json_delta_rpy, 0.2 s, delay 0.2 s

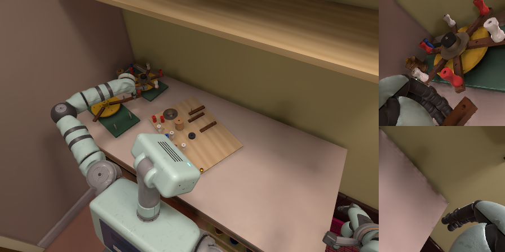R 324 -456 332, 0 0 -100, 100 0 0, 81, tips 13 -10 103, 18 89 104, 3 90 105. L 566 507 102, 0 0 -100, -61 -79 0, 13, tips 13 -27 104, 20 -52 105, 5 -52 105. Base. Camera 25 -220 919, 51 35 -79, 53 -84 -3

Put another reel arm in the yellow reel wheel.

{"right": {"position": {"x": 0.0, "y": 0.3, "z": 0.1}}, "left": {"position": {"x": -33.5, "y": 40.2, "z": 11.4}, "rotation": {"roll": 0.0, "pitch": 0.1, "yaw": -0.9}, "grip": 0.00}}
